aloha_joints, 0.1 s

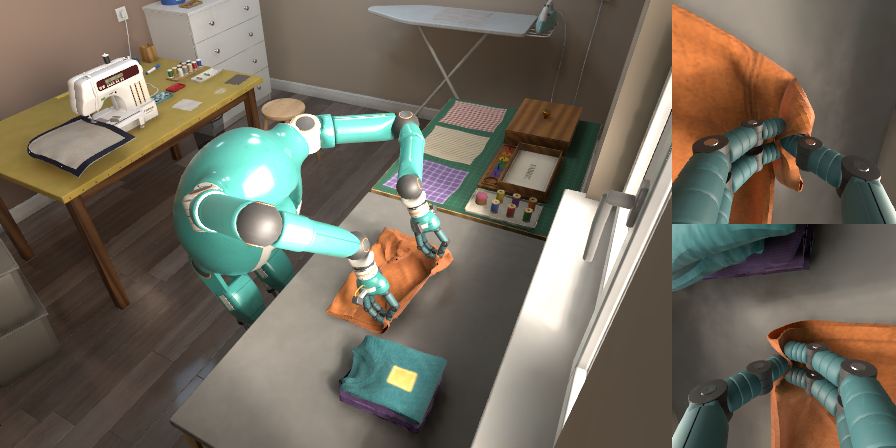R joints 138 54 -125 112 -104 47 92, 552 -129 51, 39 0 -92, -92 0 -39, 0, tips 0 -5 142, 12 8 145, -12 7 144. L joints 101 63 -75 110 -118 73 73, 587 152 65, 46 -2 -89, 89 -3 46, 0, tips 0 6 142, 12 -7 145, -12 -7 144. Torso joints 393. Base. Camera 912 -918 1066, -42 66 -62, 86 50 -5
[1.757, 1.104, -1.317, 1.915, -2.059, 1.273, 1.267, 0.00, 0.000, 0.006, 0.142, 0.012, -0.007, 0.145, -0.012, -0.007, 0.144, 2.403, 0.941, -2.173, 1.956, -1.823, 0.820, 1.613, 0.00, 0.000, -0.005, 0.142, 0.012, 0.008, 0.145, -0.012, 0.007, 0.144, 0.393, 0.000, 0.000, 0.000]

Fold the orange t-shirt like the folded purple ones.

[1.740, 1.119, -1.316, 2.026, -2.133, 1.333, 1.419, 0.00, 0.000, -0.007, 0.134, 0.012, 0.006, 0.139, -0.012, 0.006, 0.139, 2.401, 0.947, -2.177, 2.012, -1.936, 0.835, 1.722, 0.00, 0.000, 0.008, 0.135, 0.012, -0.005, 0.139, -0.012, -0.004, 0.139, 0.393, 0.000, 0.000, 0.000]
